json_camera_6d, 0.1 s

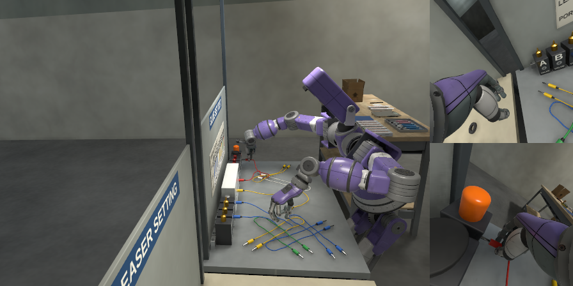R 238 108 2274, 2 95 33, 22 -32 92, 8, tips 16 37 124, 24 61 126, 6 59 125, -10 42 56. L 252 279 1250, 5 95 32, 97 -11 20, 26, tips 15 -26 124, 23 -67 126, 6 -67 125, -10 -41 66. Base. Camera 899, -5 -95 -32
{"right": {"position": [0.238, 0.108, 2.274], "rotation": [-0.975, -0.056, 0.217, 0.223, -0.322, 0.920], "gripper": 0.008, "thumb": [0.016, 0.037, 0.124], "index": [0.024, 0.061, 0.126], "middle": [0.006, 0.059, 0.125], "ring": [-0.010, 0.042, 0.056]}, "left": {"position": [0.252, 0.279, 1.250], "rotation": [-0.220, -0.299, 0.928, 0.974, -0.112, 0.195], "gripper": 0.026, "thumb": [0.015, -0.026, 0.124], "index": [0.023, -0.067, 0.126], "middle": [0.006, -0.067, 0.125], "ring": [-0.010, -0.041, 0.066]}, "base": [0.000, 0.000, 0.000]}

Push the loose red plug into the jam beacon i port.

{"right": {"position": [0.232, 0.108, 2.275], "rotation": [-0.975, -0.057, 0.215, 0.222, -0.322, 0.920], "gripper": 0.000, "thumb": [0.017, 0.052, 0.119], "index": [0.023, 0.052, 0.123], "middle": [0.006, 0.052, 0.122], "ring": [-0.010, 0.043, 0.056]}, "left": {"position": [0.252, 0.279, 1.250], "rotation": [-0.220, -0.300, 0.928, 0.974, -0.112, 0.195], "gripper": 0.026, "thumb": [0.015, -0.026, 0.124], "index": [0.023, -0.067, 0.126], "middle": [0.006, -0.067, 0.125], "ring": [-0.010, -0.040, 0.065]}, "base": [0.000, 0.000, 0.000]}
